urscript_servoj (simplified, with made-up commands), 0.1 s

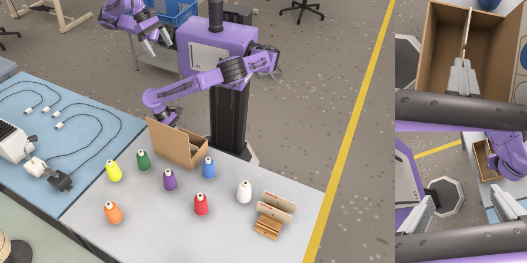R joints 132 69 100 127 109 103 -41, 293 -132 386, 8 52 -85, 99 -16 0, 94. L joints 113 -4 58 82 74 111 124, 466 22 81, 4 50 -86, 100 -7 0, 2. Torso joints 687. Base. Camera 1154 535 1007, -59 -36 -72, -47 88 -5
right: servoj([2.3124, 1.2093, 1.7423, 2.2231, 1.9069, 1.7940, -0.7086])
right: rq_move(0)
left: servoj([1.9731, -0.0716, 1.0129, 1.4378, 1.2850, 1.9402, 2.1707])
left: rq_move(250)
set_torso([0.687])
set_base([0.000, 0.000, 0.0000])

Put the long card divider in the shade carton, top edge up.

right: servoj([2.3115, 1.2113, 1.7420, 2.2257, 1.9071, 1.7922, -0.7081])
left: servoj([1.9413, -0.0759, 1.0060, 1.4323, 1.2712, 1.9198, 2.1932])
left: rq_move(254)
set_base([0.000, 0.000, -0.0002])
